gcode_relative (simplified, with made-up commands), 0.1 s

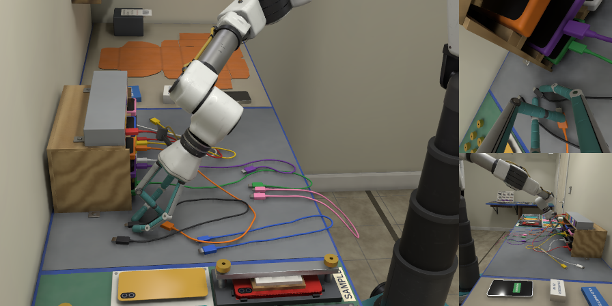R 742 -158 866, 55 -18 -82, -77 26 -58, 45, tips 0 53 154, 16 8 200, -15 8 200. Base. Camera 1068 762 1596, -44 -74 -50, -87 48 5

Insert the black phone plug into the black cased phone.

G91 G1 X0.0 Y0.0 Z0.0 A0.0 B0.0 C0.0 S46.8
M100 (index) 0.1 1.1 -0.2
M100 (middle) -0.6 1.0 -0.4
